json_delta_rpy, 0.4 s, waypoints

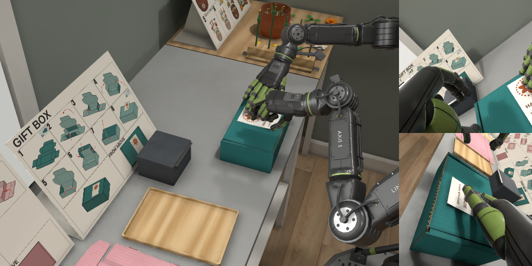R 532 -104 65, 2 13 -99, 20 97 13, 23, tips 59 102 74, 27 139 103, 2 143 113, -18 142 101, -40 123 85. L 499 87 156, 43 3 -90, -90 -4 -43, 44, tips 15 -18 124, 24 -76 125, 6 -76 125, -10 -41 66, -21 -39 60. Base. Camera 265 1055 948, 30 -70 -65, -91 -41 1

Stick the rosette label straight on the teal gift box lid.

{"right": {"position": {"x": -40.9, "y": -0.4, "z": -5.6}, "rotation": {"roll": 1.9, "pitch": -0.4, "yaw": 0.0}, "grip": 0.27, "thumb": {"thumb_x": -4.2, "thumb_y": 1.9, "thumb_z": 0.0}, "index": {"index_x": 0.0, "index_y": 4.0, "index_z": -5.2}, "middle": {"middle_x": 1.9, "middle_y": 7.4, "middle_z": -7.7}, "ring": {"ring_x": 0.1, "ring_y": 2.2, "ring_z": -3.3}, "little": {"little_x": 0.1, "little_y": 0.0, "little_z": 0.1}}, "left": {"position": {"x": 17.0, "y": 94.2, "z": -2.9}, "rotation": {"roll": 0.1, "pitch": 0.0, "yaw": 0.1}, "grip": 0.52, "thumb": {"thumb_x": 0.0, "thumb_y": 3.6, "thumb_z": 0.0}, "index": {"index_x": 0.0, "index_y": -2.0, "index_z": 0.0}, "middle": {"middle_x": 0.0, "middle_y": -2.1, "middle_z": 0.0}, "little": {"little_x": -0.5, "little_y": 0.1, "little_z": 0.1}}, "base": {"forward": -0.2, "left": -0.1, "turn_left": 0.0}}
